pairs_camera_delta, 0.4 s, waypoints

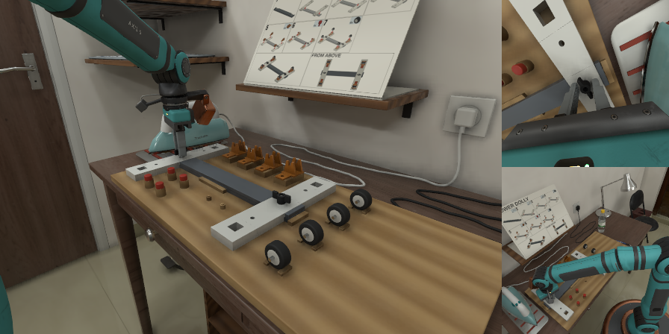R -200 -48 831, 2 92 38, -47 -32 82, 26. Camera 1084, -2 -92 -38

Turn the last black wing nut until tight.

position x=+32 y=+1 z=-9 grip=+26
